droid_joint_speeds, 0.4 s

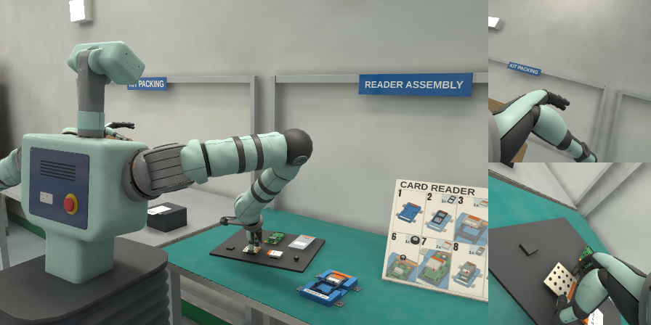R joints 94 67 -122 120 32 -49 118, 464 -222 20, 0 0 -100, 98 19 0, 25, tips 13 13 91, 13 65 91, 5 37 57. L joints -9 67 31 137 51 -29 104, 442 310 374, 62 -76 -23, -76 -49 -44, 81, tips 13 10 103, 18 -89 104, 3 -89 105. Torso joints 237. Base. Camera -609 -870 566, 83 53 -20, 54 -84 -1

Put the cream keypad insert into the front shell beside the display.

[0.17, 0.49, -0.12, 0.46, -0.42, -0.23, -0.33, 0.87, 0.000, 0.000, 0.000, 0.000, 0.000, 0.000, 0.000, 0.000, -0.004, 0.00, 0.00, 0.01, 0.01, 0.00, -0.01, 0.00, 0.00, 0.000, 0.000, 0.000, 0.000, 0.000, 0.000, 0.000, 0.000, 0.000, 0.000, 0.000, 0.000, 0.000]
